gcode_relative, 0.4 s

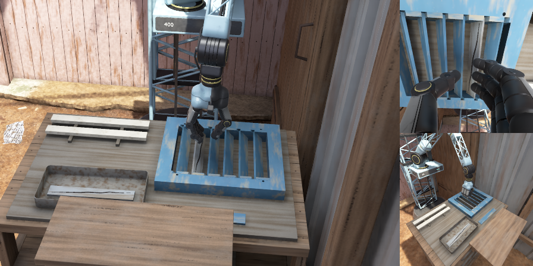R 719 111 864, 5 -1 -100, -3 -100 1, 23, tips 0 -24 176, 30 21 178, 0 22 178, -30 22 178. Camera 2098 97 1866, -81 -1 -59, -4 100 4

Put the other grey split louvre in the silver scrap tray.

G91 G1 X-5.9 Y-24.2 Z-31.5 A7.1 B2.4 C0.1 S22.3
